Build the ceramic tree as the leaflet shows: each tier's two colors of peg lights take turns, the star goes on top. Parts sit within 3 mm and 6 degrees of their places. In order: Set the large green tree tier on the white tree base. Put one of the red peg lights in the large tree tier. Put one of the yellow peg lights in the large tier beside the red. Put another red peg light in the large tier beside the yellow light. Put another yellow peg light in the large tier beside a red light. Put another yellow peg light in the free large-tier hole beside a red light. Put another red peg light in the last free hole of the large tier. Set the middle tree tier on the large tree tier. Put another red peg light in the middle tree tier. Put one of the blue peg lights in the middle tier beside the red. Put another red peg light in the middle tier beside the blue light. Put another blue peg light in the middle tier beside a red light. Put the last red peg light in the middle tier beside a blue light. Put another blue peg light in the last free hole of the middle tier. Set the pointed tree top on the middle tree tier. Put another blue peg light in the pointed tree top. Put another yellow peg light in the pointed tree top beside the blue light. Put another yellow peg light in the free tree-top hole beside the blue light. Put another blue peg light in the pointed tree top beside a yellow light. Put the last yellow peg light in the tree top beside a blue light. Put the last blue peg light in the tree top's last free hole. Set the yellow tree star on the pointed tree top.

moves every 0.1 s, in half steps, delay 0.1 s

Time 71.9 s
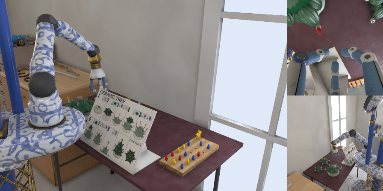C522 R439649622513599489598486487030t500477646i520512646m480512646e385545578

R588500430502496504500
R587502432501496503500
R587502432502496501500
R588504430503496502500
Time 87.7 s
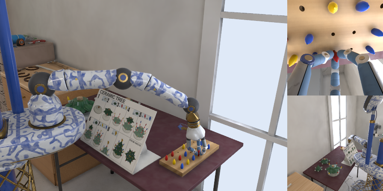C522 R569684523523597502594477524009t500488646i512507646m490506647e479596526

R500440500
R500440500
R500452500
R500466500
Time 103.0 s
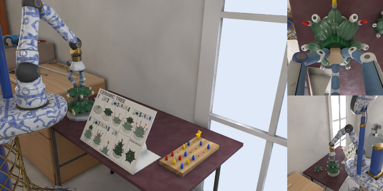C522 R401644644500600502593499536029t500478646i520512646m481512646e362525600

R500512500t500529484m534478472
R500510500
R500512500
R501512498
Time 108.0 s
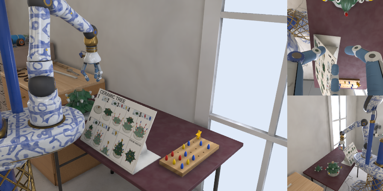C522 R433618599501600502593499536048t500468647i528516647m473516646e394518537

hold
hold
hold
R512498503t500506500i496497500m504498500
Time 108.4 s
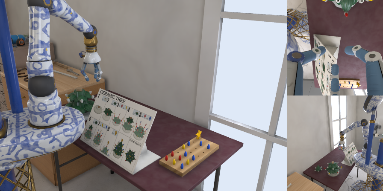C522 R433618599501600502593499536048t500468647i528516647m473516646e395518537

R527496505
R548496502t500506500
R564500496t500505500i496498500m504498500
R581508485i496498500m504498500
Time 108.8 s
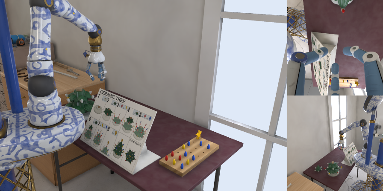C522 R440618600501600502593499537038t500474647i524514647m476514646e395519540

R593516473500500500500i499500500m501499500
R596520464499500502500t500505498i494497498m505497498
R595524458t500500499i498499500m501499500
R592528456t500499500
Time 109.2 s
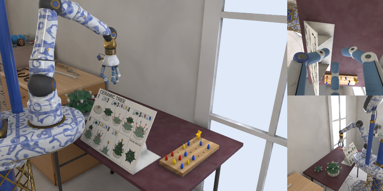C522 R460622594499600501593500537029t500479646i520512646m480512646e402522549

R589530452
R586532450500500500500e550526529
R584532449e554530527
R584534446500500500500
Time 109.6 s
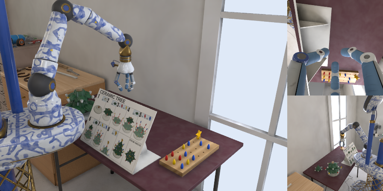C522 R480628584499600501593501537030t500477647i520511646m480512646e412527555

R583536444
R580538444500500500500
R579538443
R577540442500500500500
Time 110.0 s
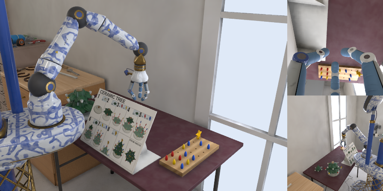C522 R498637572498600501593502537030t500477647i520511646m480512646e427535559

R576540439
R575542441500498500500
R573544440e569552489
R571546436498500499500
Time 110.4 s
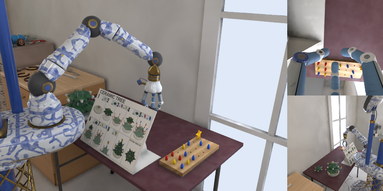C522 R515646559497600501593503538030t500477647i520511646m480512646e443544557

R567548436
R565550435500500500500
R562552435
R556556434
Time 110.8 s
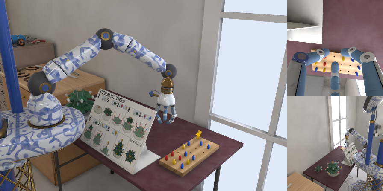C522 R530657545496600500593504537030t500477647i520511646m480512646e458557551

R550558432
R538562432500500500500
R526564433
R508558446
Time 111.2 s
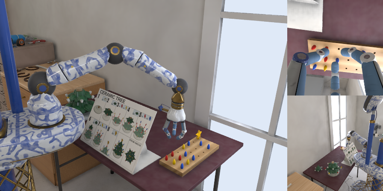C522 R540670530495600500593505537030t500477647i520511646m480512646e469571542

R491548461
R485532479
R485518486e498502506
R492508495e497500508
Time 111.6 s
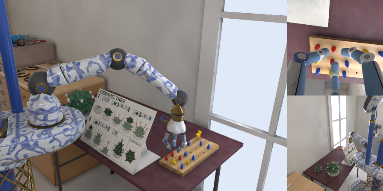C522 R538680522496600500593504537030t500477647i520511646m480512646e472577537

hold
hold
hold
R499518502t500505500i496498500m504498500
R497534501
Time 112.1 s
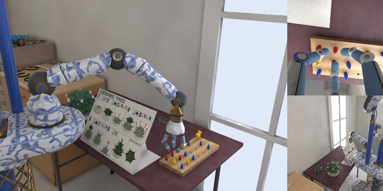C522 R538680522496600500593504537030t500477647i520511646m480512646e472576538

R498536499t500505500i496498500
R500526500t500505500i496497500m504498500
R500514500t500505500i496497500m504498500
Rt500505500i496497500m504498500
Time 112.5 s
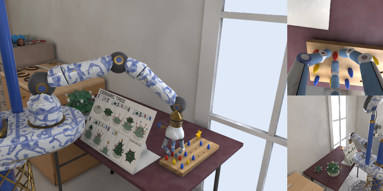C522 R538687522495600500593504537020t500483647i516509647m484510646e474581537

Rt500505500i495498500m504498500
Rt500505500i495498500m504497500
Rt500505500i495497500m504497500
R500498500t500503498i496498497m503498498
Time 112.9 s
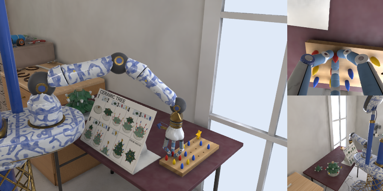C522 R538687522496600500593504537011t500488647i512507647m487508647e474581537

R500492500t500506496i492495494m507496495
R500482500t500509494i488493492m511494492
R500464500i489493494m511494494
R500454500t500508496i490494494
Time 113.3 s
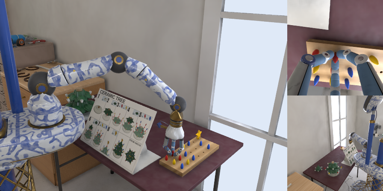C522 R538685522496600500593504537009t500489646i510506646m488507646e473580537

R500468500499500502500m510494495
hold
hold
hold
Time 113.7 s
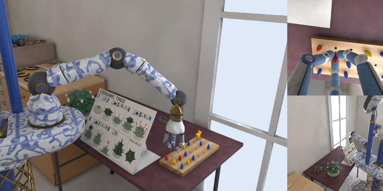C522 R538679522495600499593505537008t500489646i510506646m488507646e472576538

R506490513
R511482528
R504472545499500497500
R493464560
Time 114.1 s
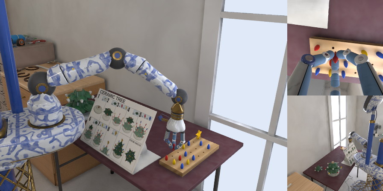C522 R539677525495600499593505537008t500489646i510506646m488507646e472576539

R477454573499500497500
R462450582499500497500e454446558
R448450583499500497500e444442559
R441452579499500497500e439440551
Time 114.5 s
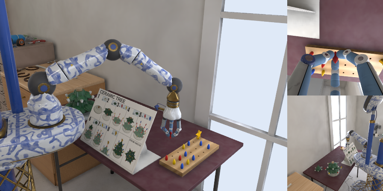C522 R534668540498600499593502537008t500489646i510506646m488507646e465567549

R437454576499500497500e436442545
R433454576499500497500e434444541
R431456575499500497500e430448536
R429458571499500497500e428452532
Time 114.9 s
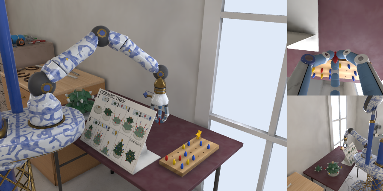C522 R520658558501600499593500537008t500489646i510506646m488507646e450554559

R427460570498500496500
R426462572498500496500
R423462570499500497500
R422464567499500497500
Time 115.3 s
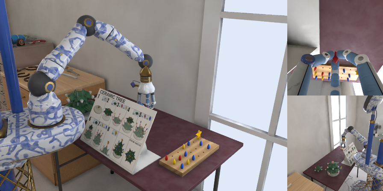C522 R504649573505600498593496537008t500489646i510506646m488507646e433543565

R422466567498500496500
R421466568498500496500
R419468567499500494500
R418468566500500496500e427482503
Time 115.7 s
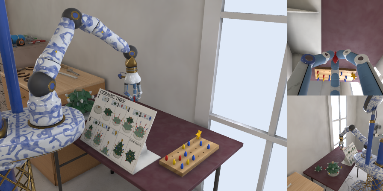C522 R487641588508600497593493537008t500489646i510506646m488507646e417536567

R416470565500500496500
R416472565498500496500
R415474562498500496500
R415474562499500494500m511495494
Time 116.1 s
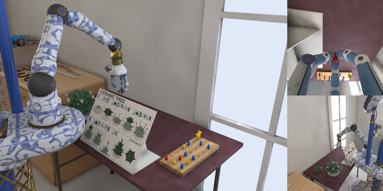C522 R468635602512599496592490537008t500489646i510506646m488507646e401532567

R413476563499498494500
R413478563500500496500
R412482560500500496500e445508505
R411484562500500496500
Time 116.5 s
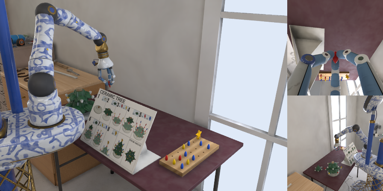C522 R447629617517598496592486538008t500489646i510506646m488507646e385532566

R408486560498500496500
R409488558498500496500
R407492557500500496500
R406496554500500496500
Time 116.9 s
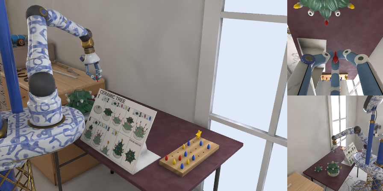C522 R429626629520598495591483538008t500489646i510506646m488507646e377535568

R405502553500500496500
R405508553499498497500
R404514551499498497500e454542521
R403522545500500496500
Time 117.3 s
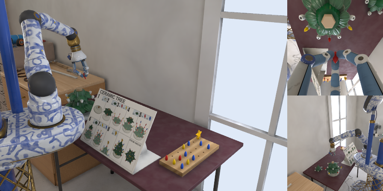C522 R408627640524597494590480538008t500489646i510506646m488507646e368541571

R403534538
R410546530499500497500
R420562518
R431570508501500498500
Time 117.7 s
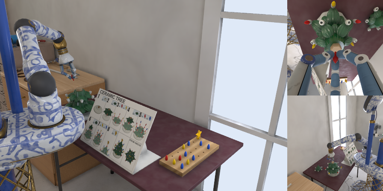C522 R387634649527596494590478538008t500489646i510506646m488507646e358551575

R452566498501500498500
R469558492
R482542491
R490526494
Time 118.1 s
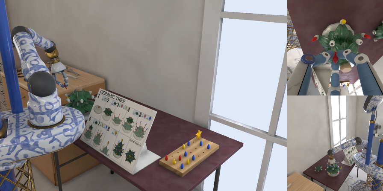C522 R376648649528596494589476538008t500489646i510506646m488507646e352559577

R498512496
hold
hold
R500498500
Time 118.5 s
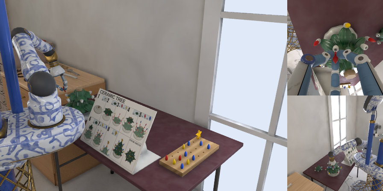C522 R374652648528596494589477538008t500489646i510506646m488507646e351560577

R500500500501500498500
R500506500502500494500
R501514498501498491500
R503518499
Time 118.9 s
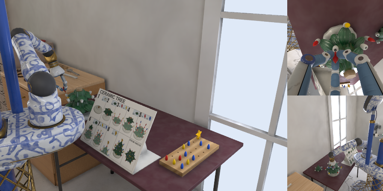C522 R375653648531595495588473538008t500489646i510506646m488507646e349562577

R506518499
R507516497
R507514497
R503508499501500498500
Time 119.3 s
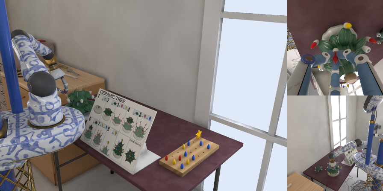C522 R376657648532595495588472539008t500489646i510506646m488507646e349563578

hold
R500500500
hold
Rt500506497i493495496m508495496
R500498500t500502499i498498499m503498499
Rt500499500i501500500m499500500
R500496500t500499500i501501500m499501500
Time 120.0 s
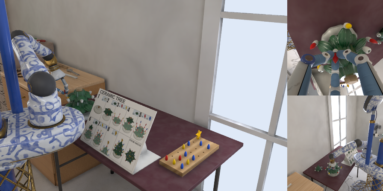C522 R376657648533594495588472539010t500488646i511506646m488507646e349564578

Rt500498500i501501500m498501500
R498496499t500498500i502501500m498501500
R497494501t500493500i505503500m495503500
R497488501t500491500i507504500m493504500
